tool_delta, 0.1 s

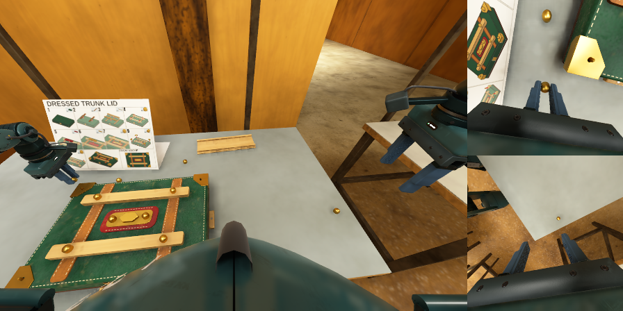R 333 245 199, 0 100 -1, 18 1 98, 64. L -607 475 352, 0 100 1, 11 1 -99, 18. Base. Head 0 45. Camera 547, 0 71 71, 100 0 0

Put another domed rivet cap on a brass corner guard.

R500500500 L526522463500500500483 B500500500 E499500
